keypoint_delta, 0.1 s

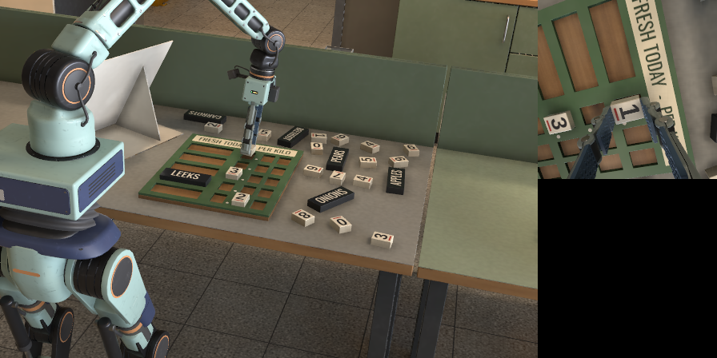R -7 796 1800, -12 99 -5, 24 8 97, 43. Base. Camera 850, 3 45 89, 100 -6 0

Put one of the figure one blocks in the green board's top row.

R501507501502500508497499490 B500500500
